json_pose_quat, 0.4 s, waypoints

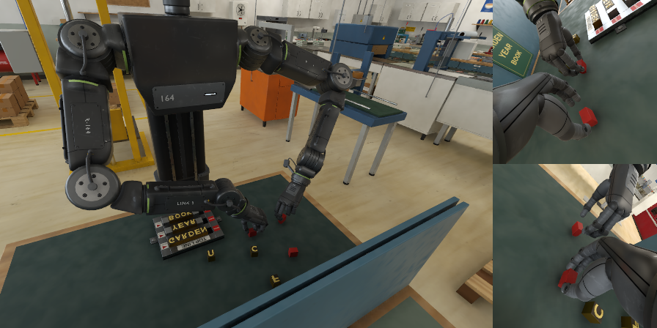R 313 118 888, 0 -1 -100, 18 98 -1, 20, tips 12 22 105, 20 54 106, 5 55 105, -8 34 54, -18 33 49. L 306 240 907, -1 0 -100, -40 92 0, 38, tips 13 -14 104, 20 -64 105, 5 -65 106, -8 -33 55, -18 -33 50. Base. Camera 751 -171 1474, -73 42 -54, 46 88 5
{"right": {"position": [0.313, 0.118, 0.888], "rotation": [0.001, 0.091, 0.996, -0.003], "gripper": 0.020, "thumb": [0.012, 0.022, 0.105], "index": [0.020, 0.054, 0.106], "middle": [0.005, 0.055, 0.105], "ring": [-0.008, 0.034, 0.054], "little": [-0.018, 0.033, 0.049]}, "left": {"position": [0.306, 0.240, 0.907], "rotation": [0.003, 0.205, -0.979, 0.002], "gripper": 0.038, "thumb": [0.013, -0.014, 0.104], "index": [0.020, -0.064, 0.105], "middle": [0.005, -0.065, 0.106], "ring": [-0.008, -0.033, 0.055], "little": [-0.018, -0.033, 0.050]}, "base": [0.000, 0.000, 0.000]}

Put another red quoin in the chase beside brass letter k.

{"right": {"position": [0.312, 0.118, 0.907], "gripper": 0.004, "thumb": [0.014, 0.038, 0.100], "index": [0.019, 0.045, 0.103], "middle": [0.005, 0.049, 0.102], "ring": [-0.008, 0.034, 0.051], "little": [-0.017, 0.033, 0.046]}, "left": {"middle": [0.005, -0.064, 0.105], "ring": [-0.009, -0.033, 0.055]}}
